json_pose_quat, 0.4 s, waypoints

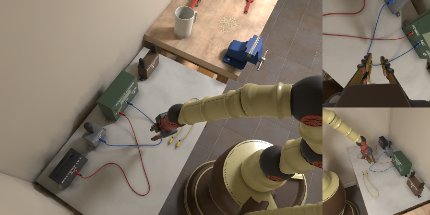R 496 170 101, 32 12 -94, 87 -43 24, 28. Base. Camera 235 444 1087, 29 -36 -89, -76 -65 1
{"arm": {"position": [0.496, 0.170, 0.101], "rotation": [0.038, 0.828, 0.533, 0.169], "gripper": 0.028}, "base": [0.000, 0.000, 0.000]}

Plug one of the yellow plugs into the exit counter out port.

{"arm": {"position": [0.445, 0.116, 0.078], "rotation": [0.020, 0.759, 0.650, 0.034]}}
